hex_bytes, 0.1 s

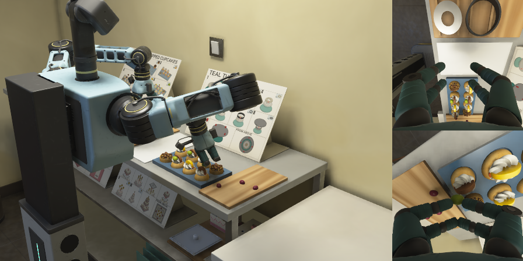R 40 707 1439, 28 96 8, -29 0 96, 12, tips 19 -14 108, 19 14 108, -19 6 108, -19 -6 108. L -210 609 1715, 0 100 0, 76 0 65, 43, tips 19 30 131, 19 -30 131, -19 -30 131, -19 29 131. Base. Camera 774, -1 37 93, 100 1 0

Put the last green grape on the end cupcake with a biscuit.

8238257F47B97F9739FFF8008008008008008008008008008008008008008008008008008009C7800800800800800800800800800800800800800800800
